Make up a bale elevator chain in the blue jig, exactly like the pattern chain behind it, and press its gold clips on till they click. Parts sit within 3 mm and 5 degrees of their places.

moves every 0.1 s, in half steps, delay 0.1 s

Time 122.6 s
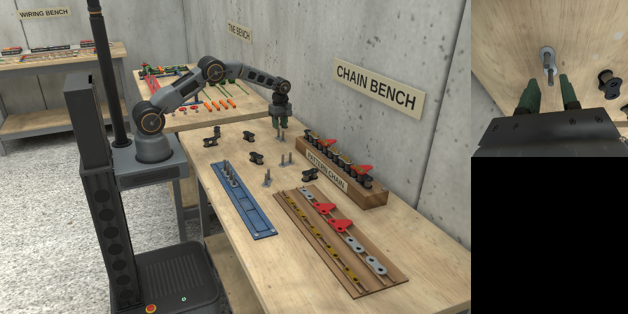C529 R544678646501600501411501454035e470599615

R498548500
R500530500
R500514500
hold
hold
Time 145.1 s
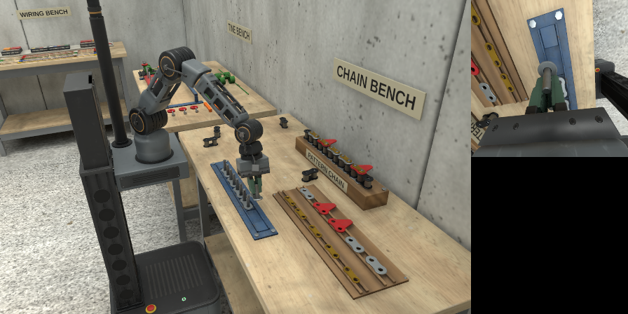C529 R508671499509597476404502471010e448578556

R495542495
R498522500
hold
hold
hold
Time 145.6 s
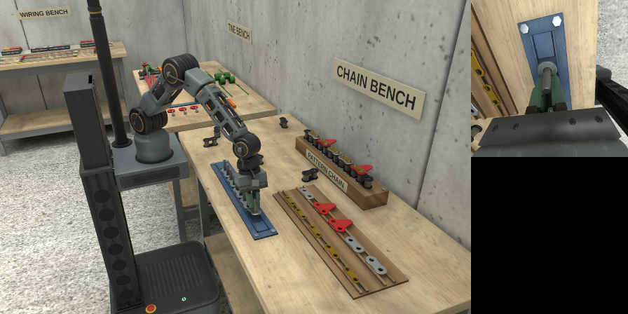C529 R507680496509596475406500467010e450582552

R500504502
R502512500
R502516500
R500514500
R498508504502500500500
R497506506506500501500
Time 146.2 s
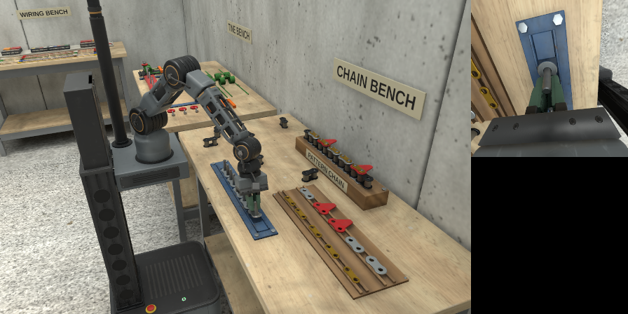C529 R507683496509596475406500467010e451583551

R498504502513500505500
R500506498521500508500
R502508498525500509500
R502510498525500507500
R502508498519500506500
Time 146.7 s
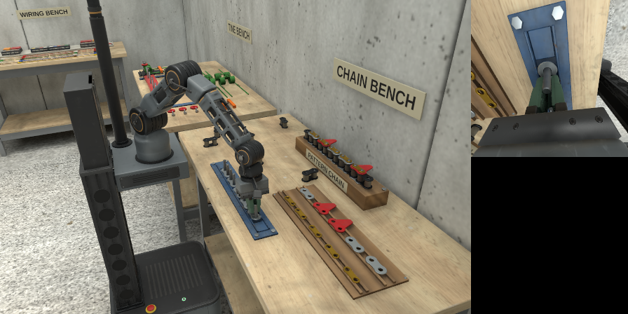C529 R507685496504599489406501467010e453587548

R502506496513500505500
hold
hold
R500500500500500500500
hold
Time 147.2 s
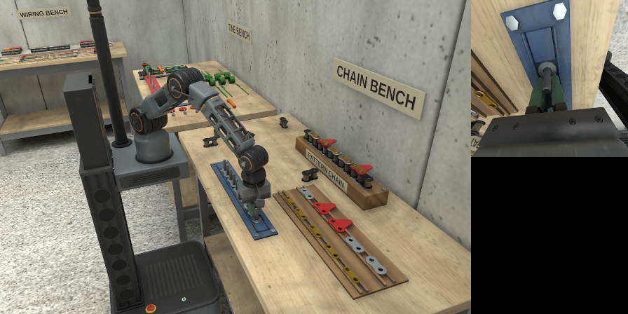C529 R507686495501600499406501467010e454592544

hold
R500502500500500500510
R500502500500500500508
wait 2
R500500500
hold
R500496500500500500514
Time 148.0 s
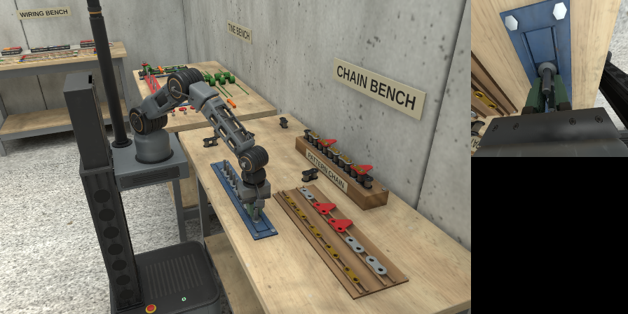C529 R507686495501600499406501467018e454592544

R500486500
R500472500
R500456500
R500446504
R499450528
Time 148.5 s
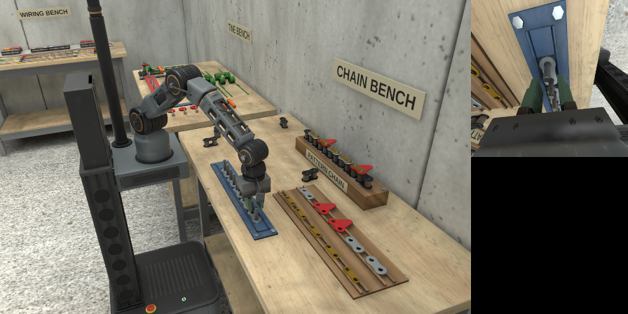C529 R507679495501600499406501467032e453589546

R499458557500498500500
R500476583500496500500
R500490597500494500500
R498498603500494500500
R499500605500494500500
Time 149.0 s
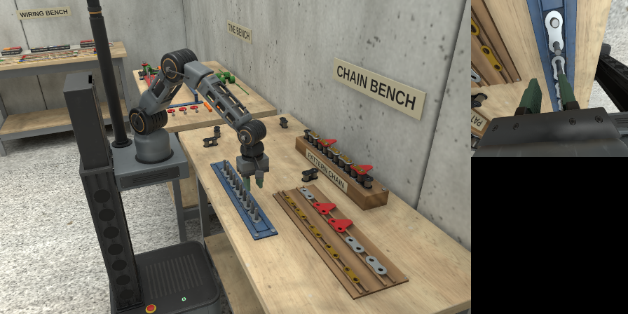C529 R507672514501600499407501464032e449579556

R499500605502494502500
R499500605502494502505
R499500605500492500500
R498500603500492500510
R499500605502494500500
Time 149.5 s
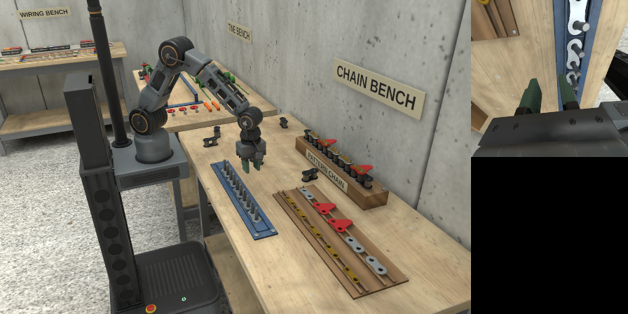C529 R507672543501600499409500458037e445571570

R501500605502494500506
R499500605502492500500
R499500605500492500504
R501500605500494500500
R501500605502494500503
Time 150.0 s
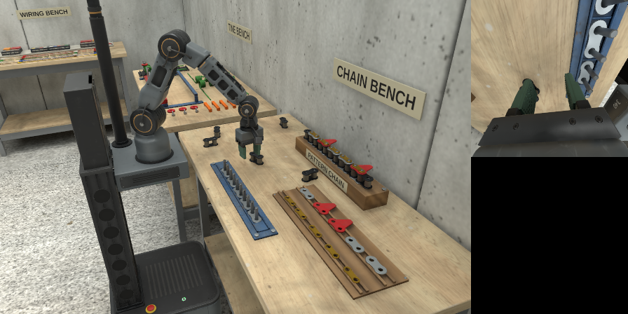C529 R506672571501600499412501452051e442567581

R498500603502492500500
R498500603500492500500
R501500605500492500500
R501500607502494502500
R501500605502494502500
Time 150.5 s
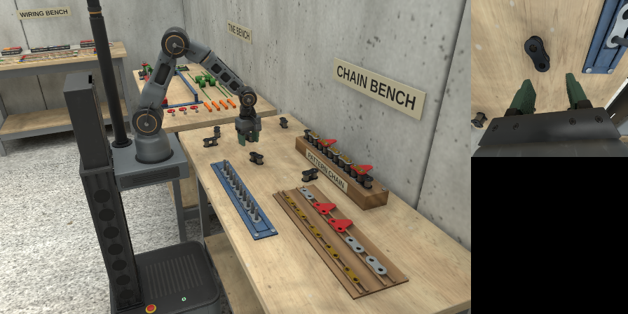C529 R506672600501600499416501446054e441567591

R501500605502494500500
R501500607502492500500
R499500607500494500500
R501500605500494500500
R501502605502494500500
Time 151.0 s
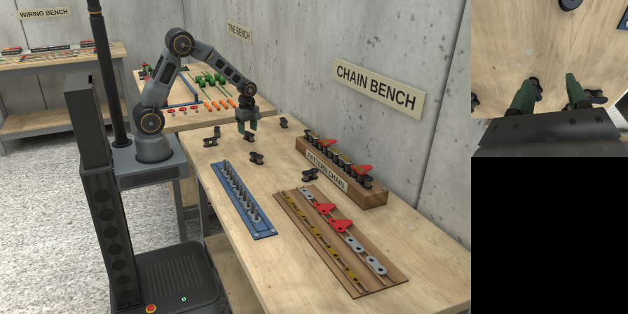C529 R505672628501600500419500442054e443569602

R501510595502496500500
R500518581502496500500
R500526552
R501530528
R501520512
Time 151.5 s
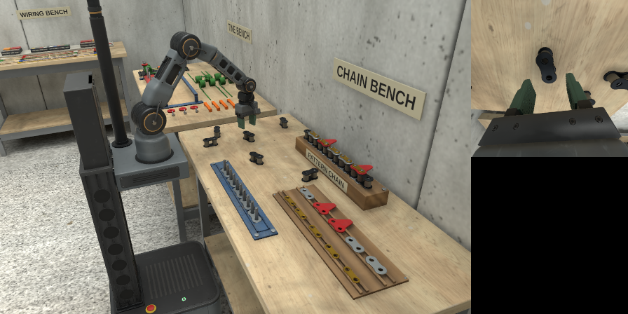C529 R505676649501600500421501439054e447574613

hold
R500500498500500500500
hold
R502504498500500500491
R507518489500498500500
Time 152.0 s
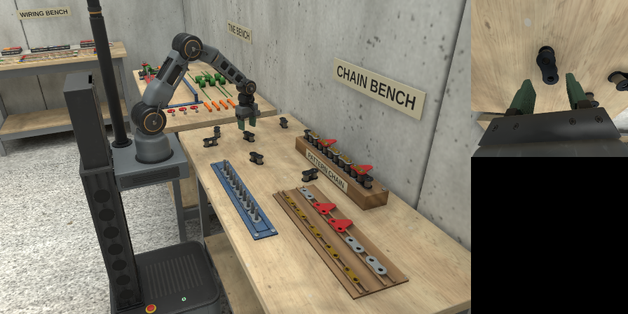C529 R505678649501600501421501439054e448576614

R512534480500496500500
R508546485500496500500
R503548496
R500538500
R500524500
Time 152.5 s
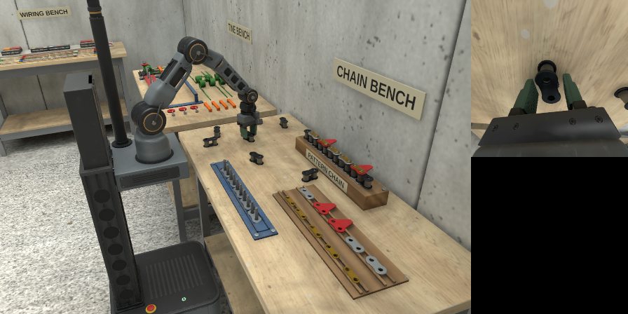C529 R507688647501600501422501437045e453580615

R500512500
R500504500
hold
R500500498500500500477
hold
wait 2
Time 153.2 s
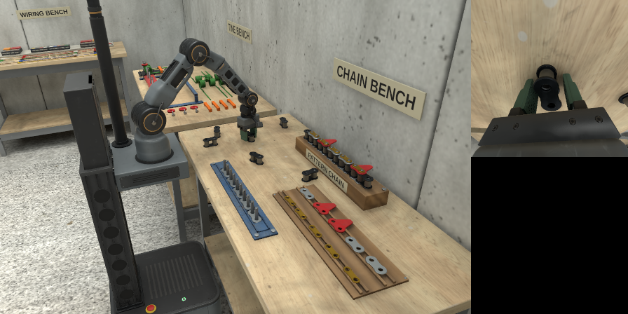C529 R507691647501600501422501437045e454581616

hold
hold
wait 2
R500496500
R500474500
R500448500
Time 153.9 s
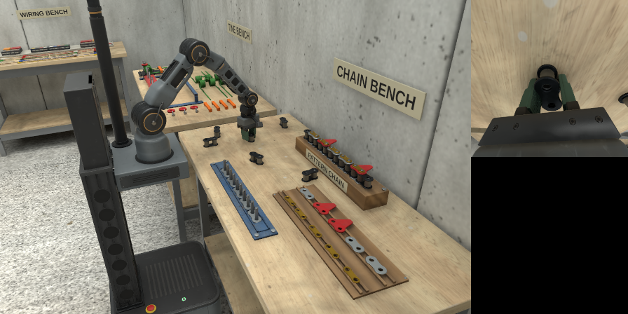C529 R507691647501600501422501437032e454581616

R495422491500504500500
R489410475500508500500
R479432444500510500500
R468464415500512500500
R462486400500514500500
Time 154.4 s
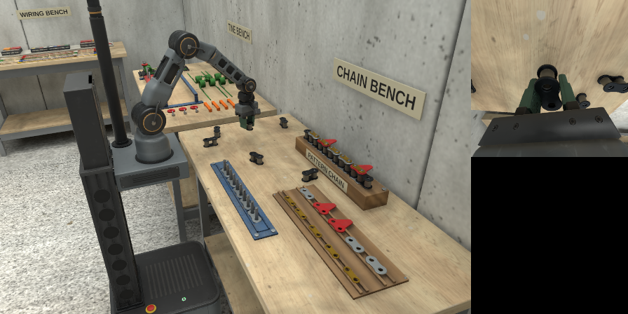C529 R504673641501600501419501441032e445572608

R458494398498514500500
R458498398498514502500
R459500396500516502500
R459500396500516500500
R459500398498514500500
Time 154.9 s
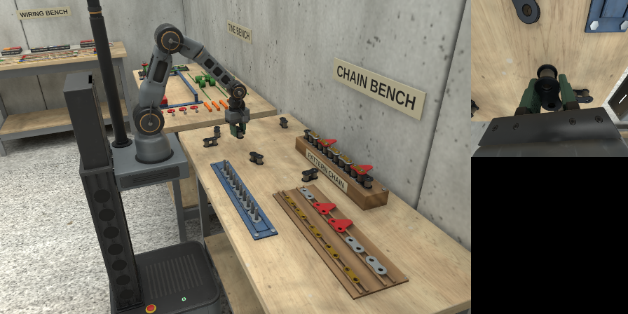C529 R494671613501600501412501452032e433564596

R459500396498514500500
R459500398498514500500
R462502404498512500500
R465506414498510500500
R474510435500506500500
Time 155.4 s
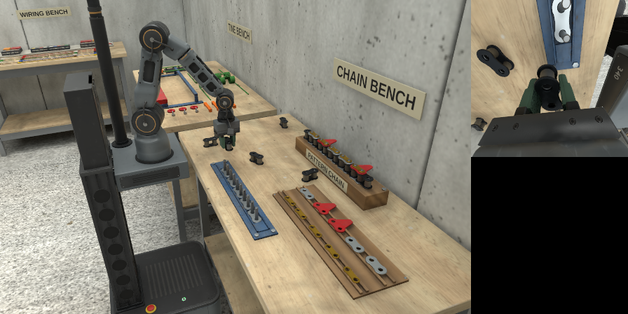C529 R483671586501600500407501464032e424561587

R485514458500504500500
R493510479
hold
hold
hold
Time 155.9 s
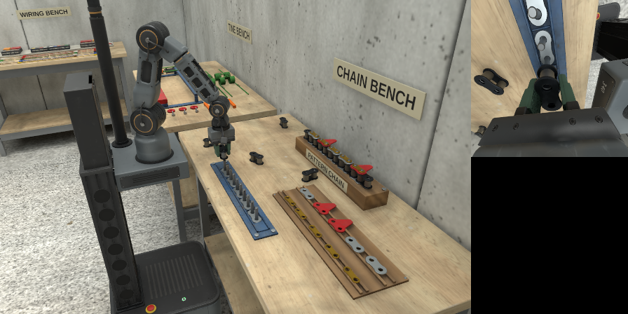C529 R479674576501600500406501467032e423560585

R502502500
R502506500
R500510500
R500512500
R500514500
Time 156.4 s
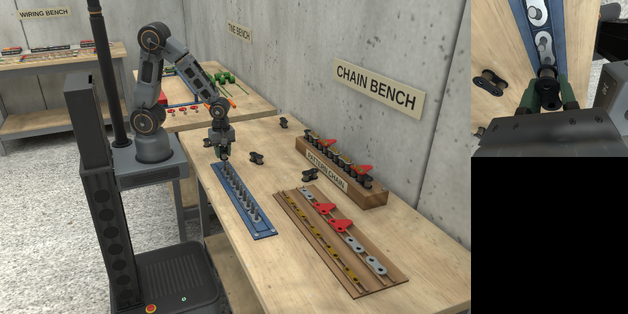C529 R479676576501600500406501467032e425561585

R500512500
R500506500
hold
hold
R500516500
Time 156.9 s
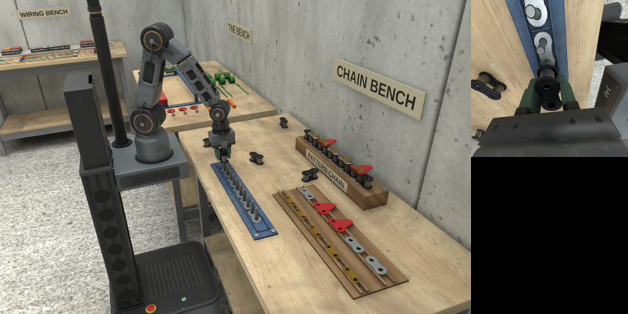C529 R479678576501600500406501467032e427561585

R500532500
R500536500
R500532500
R498526500
R500520500
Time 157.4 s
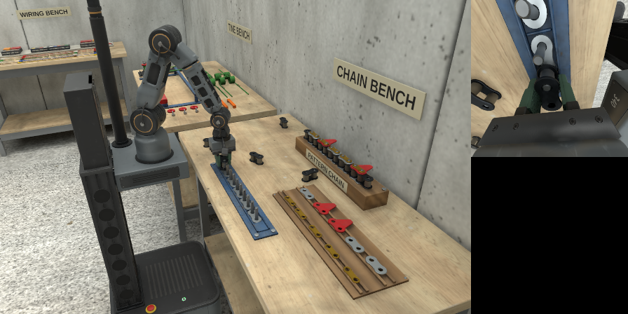C529 R479686576501600500406501467032e434564583

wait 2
R500500500
hold
R500500500500500500510
R500500500500500500507
hold
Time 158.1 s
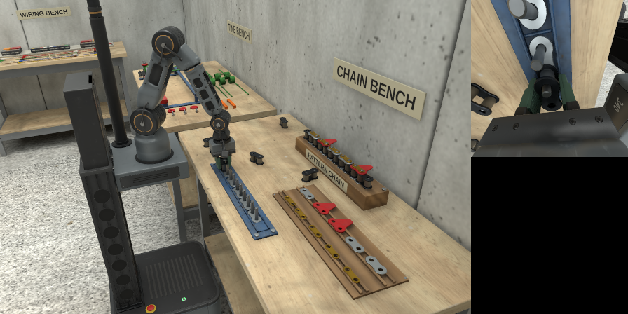C529 R479688576501600500406501467033e437565583

hold
R500498500500500500514
R500486500
R500468500
R498450500
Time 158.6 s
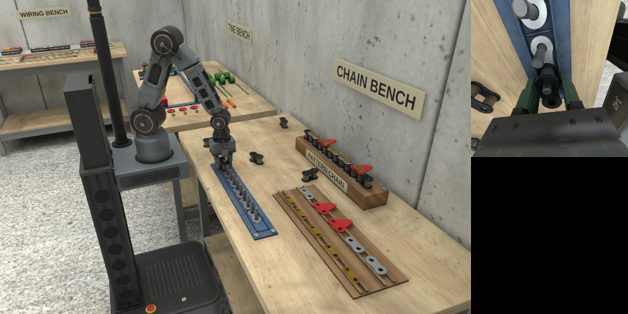C529 R479686576501600500406501467045e436564583

R500440504
R507446527500502500500
R513458557500504500500
R512478583500506500500
R508492600500510500500
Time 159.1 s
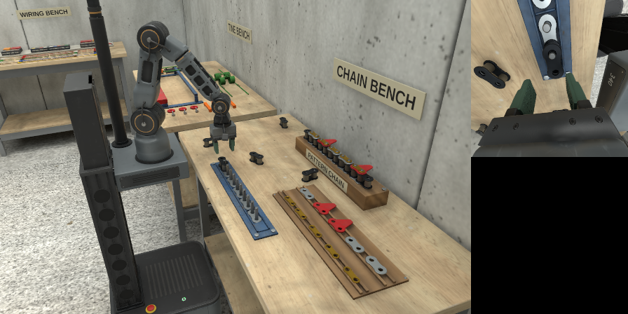C529 R481672585501600500405501469053e423560587

R499498607500512500500
R489500608502512500500
R483500607502512500500
R481502607502514500500
R481502609502514502500
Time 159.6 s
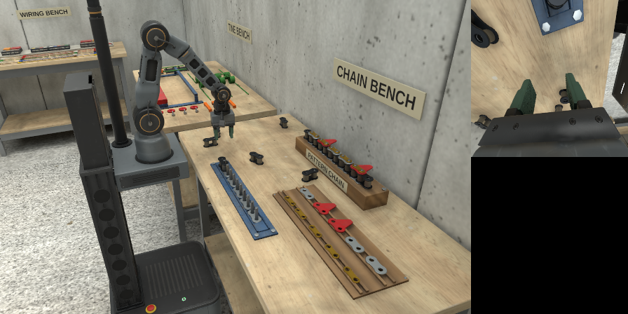C529 R479672613502600500402501480053e423561593

R479502609502514502500
R479502607500512500500
R479502607500512500500
R481502607502512500500
R481504607502512502500
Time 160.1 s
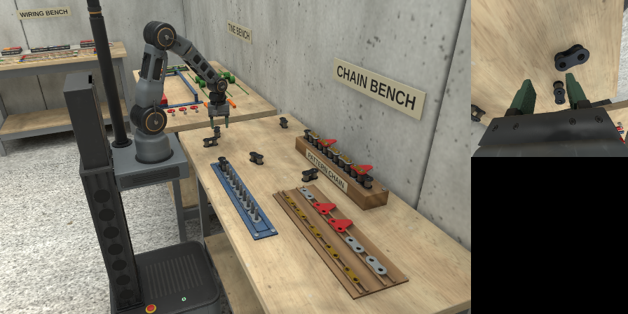C529 R473672642501600500400501492053e426562602

R482510601502510502500
R484520587502508500500
R489528560
R494532531
R497522512
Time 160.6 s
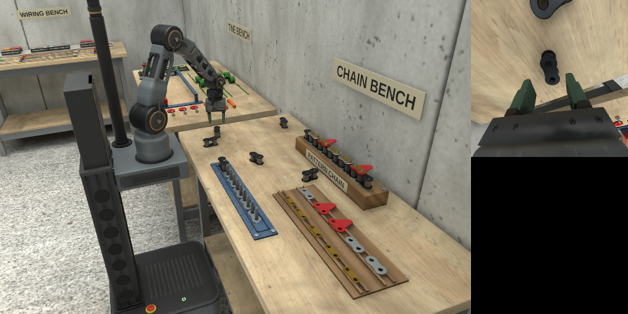C529 R469676664501600500400501499053e430567615

hold
R500502500
hold
hold
R500500500
R500508496500498500491
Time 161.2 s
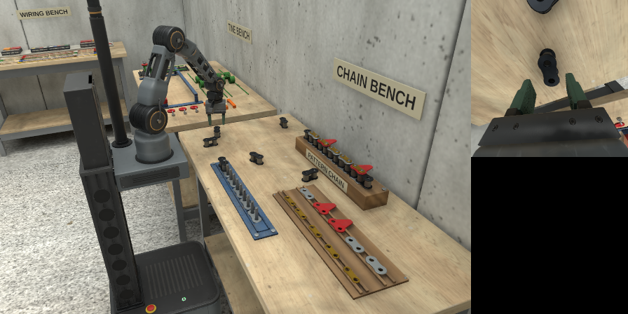C529 R469678665501600501400501499053e431569617

R499524490500496500500
R499540488500494500500
R499548492
R500546496
R500534500
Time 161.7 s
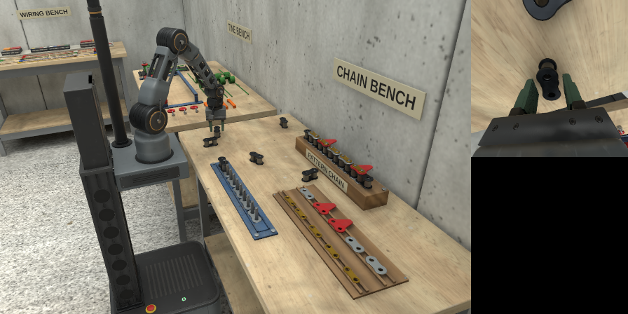C529 R468686663501600501400501495044e434571620

R500518500
hold
hold
R500500500500500500477
hold
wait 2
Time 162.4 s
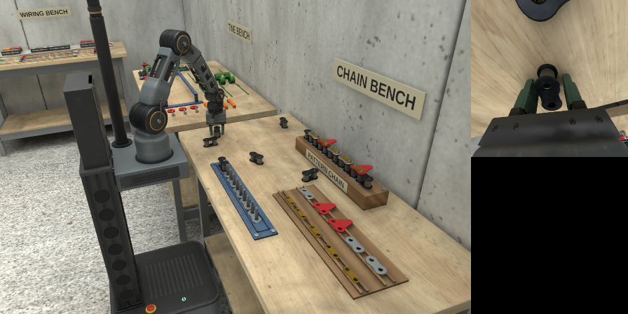C529 R468691663501600501400501495044e436573623

hold
hold
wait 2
R500496500
R500476500
R500452498
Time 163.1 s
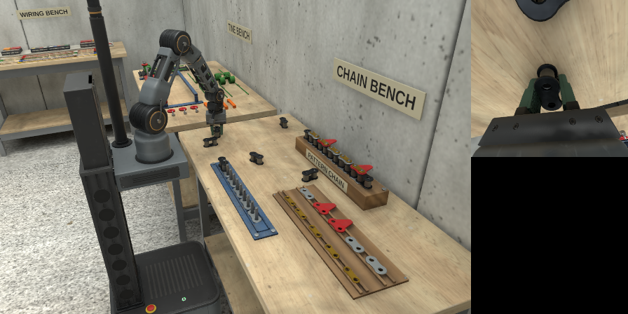C529 R468691663501600501400501495032e436573623

R501426492500498500500
R506412479
R512428448500494502500
R516458417500492500500
R520482401498492500500
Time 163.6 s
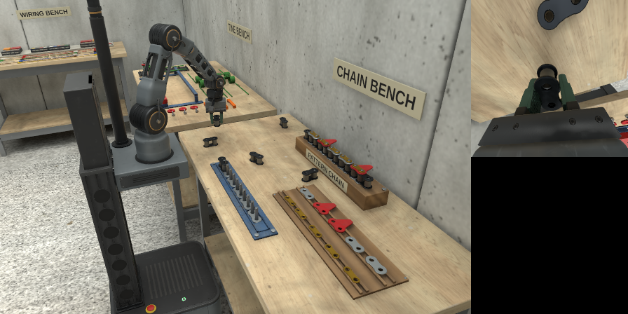C529 R469673657500600501400500493032e428565611

R522494397498492500500
R522500397500492500500
R522500395500492500500
R522500395498492498500
R524500394498490498500
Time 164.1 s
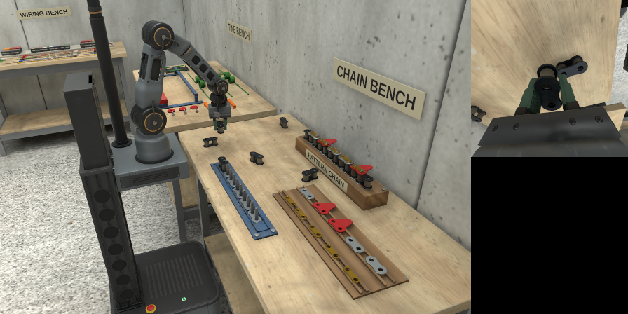C529 R475671630500600501401500486032e424561598

R522500397498490500500
R520500397498492500500
R520500395500492498500
R519500393500490498500
R515500393498490500500
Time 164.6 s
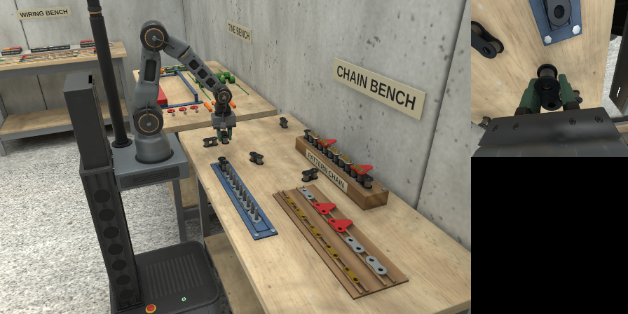C529 R481671602501600501403501478032e423560591

R511500394498492500500
R509498394498492500500
R509500394498492500500
R510502400498492500500
R509506410
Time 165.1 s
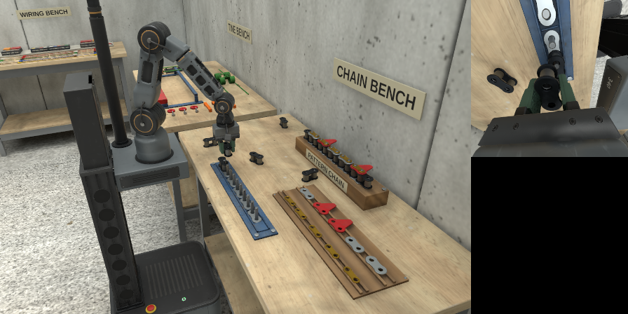C529 R484671574501600501405501470032e425561584

R508510435498496498500
R505514457
R504510479
R501504492500500500500
hold
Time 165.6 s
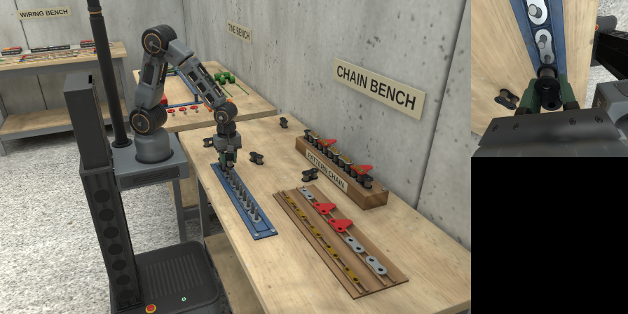C529 R485674558501600500406501467032e430563579

hold
R500502500
R500506500
R500510500
R502512500
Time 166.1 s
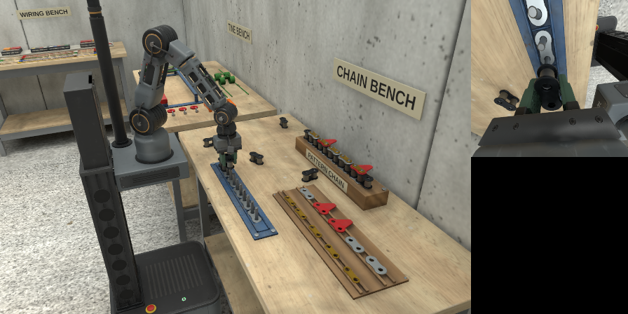C529 R485675558501600500406501467032e431563579

R502512500
R500510502
R500506500
R500502500
hold
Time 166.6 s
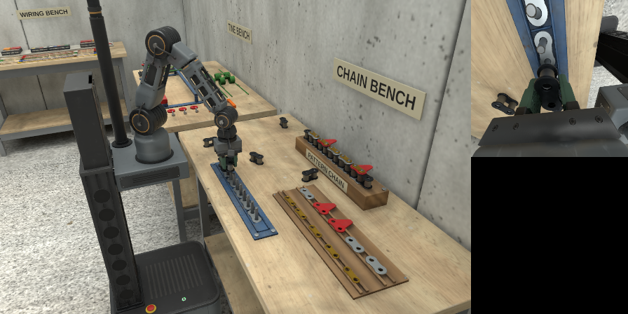C529 R486678558501600500406501467032e433564578

hold
R498514500
R498530500
R500538500
R500534500
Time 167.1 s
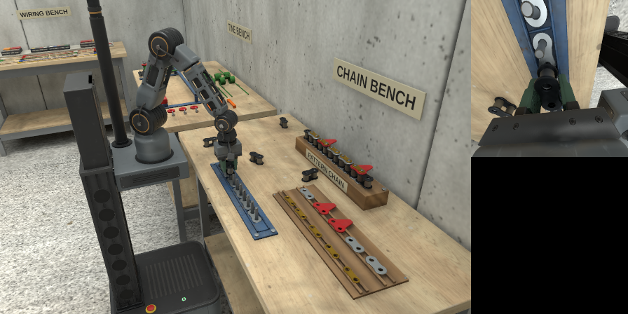C529 R485682558501600500406501467032e436565577

R500526500
R500518500
R500508500
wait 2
R498502500500500500510
R498502500500500500507
hold
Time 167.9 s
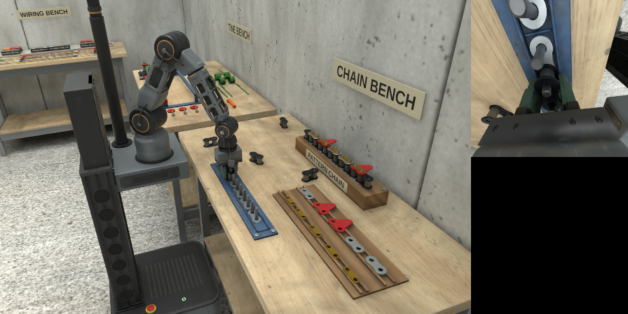C529 R486688558501600500406501467032e441568575

hold
hold
hold
R500492500500500500514
R500476500
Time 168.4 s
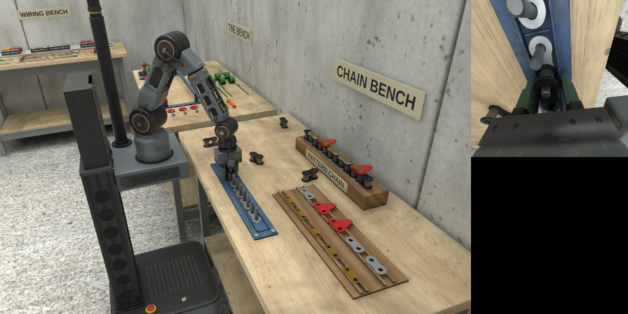C529 R485688558501600500406501467039e441568575

R500458500
R500442500
R512442513500496500500
R529450537500490500500
R546466561500480500500
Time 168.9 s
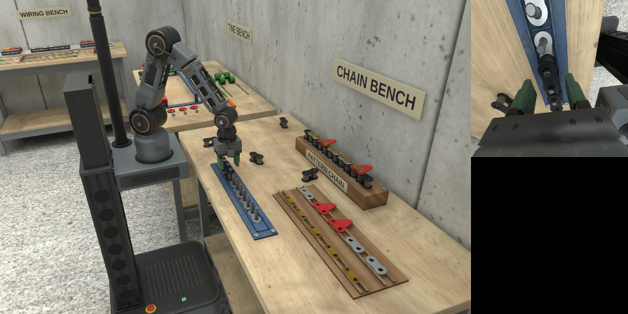C529 R486677559501600500406501466053e433564579

R558484578500470500500
R565496587500464500500
R567502591500462500500
R565506587502466500500
R558514582502470500500
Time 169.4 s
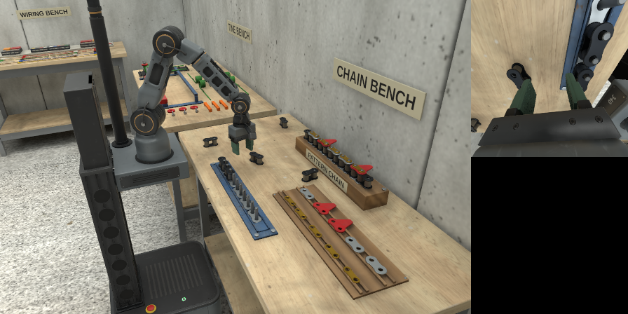C529 R501672580501600499418500442053e438565585

R548524565500480500500
R531532541
R514528516502498500500
R505516505
hold
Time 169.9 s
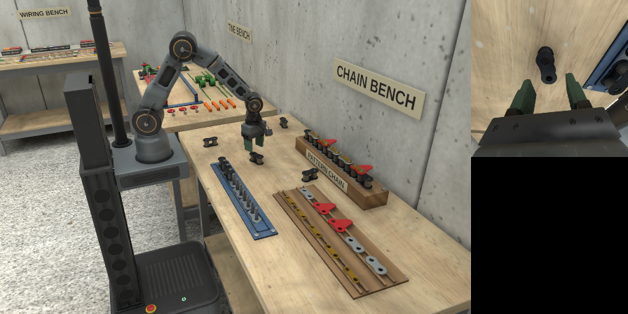C529 R511678594500600500428500431053e449571590

R500500500
hold
hold
R507518493500502500491
R512536486
R511548489500502500500
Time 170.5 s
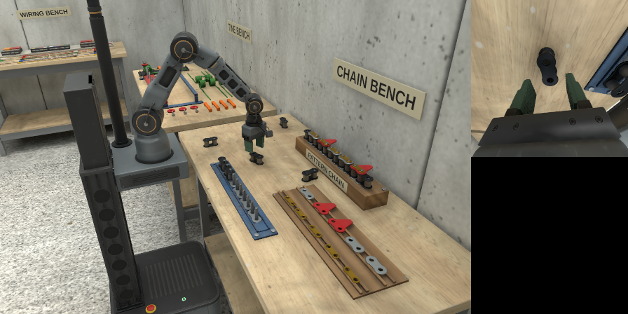C529 R512679594501600500428501431053e450572590

R503548496
R500538500
R500524500
R500512500
hold
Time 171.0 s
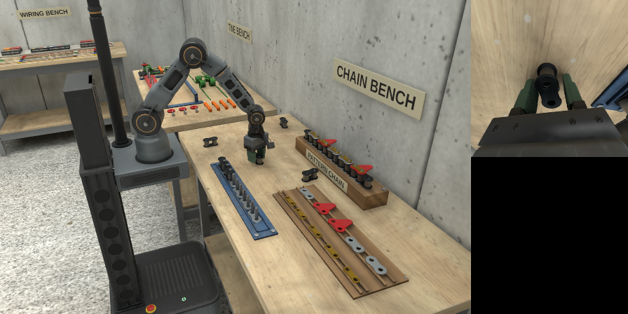C529 R513690592501600500427501432044e457577590

hold
R500500500500500500477
hold
hold
hold
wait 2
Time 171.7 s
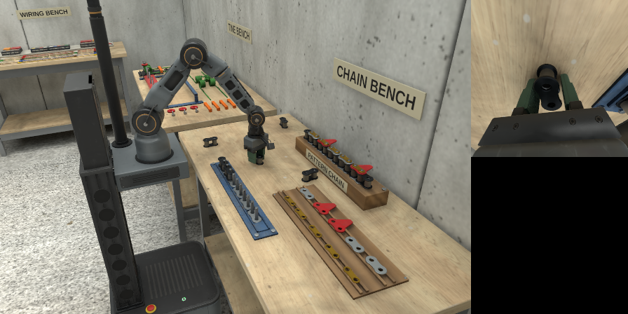C529 R513691592501600500427501432034e457577590

hold
hold
R500496500
R500478500
R500454500
R497428494500504498500
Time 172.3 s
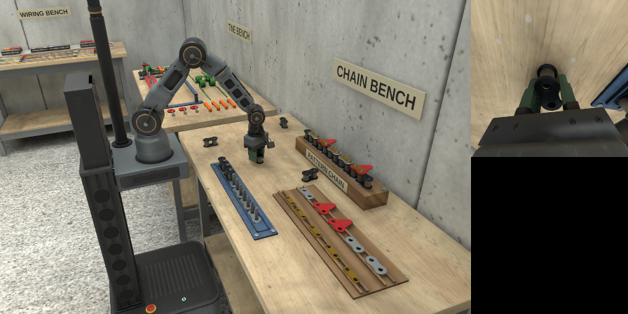C529 R514688592501600500427501432032e456576590

R494414485500510500500
R481428456500516500500
R471454429500518500500
R463478412500520500500
R461492408498522502500
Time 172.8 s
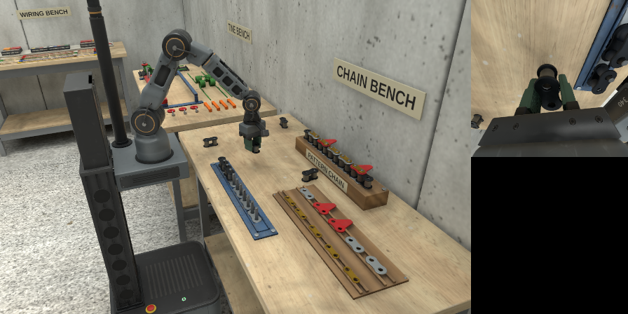C529 R509671581502600500419502441032e444568586

R460500406498522502500
R462500406500522500500
R460500406500522500500
R460500406498520500500
R463502414498518500500
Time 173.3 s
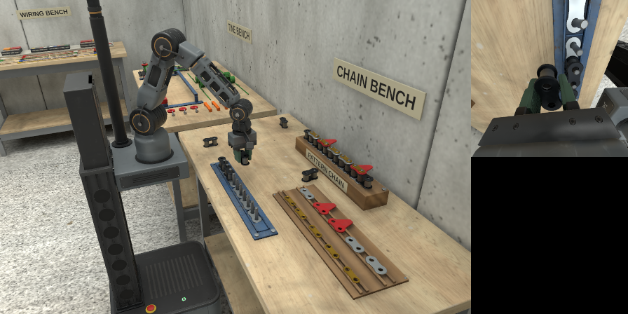C529 R498671556501600500409501458032e438566578

R469506425500514500500
R477512444500508500500
R486514463498504500500
R494508483
hold
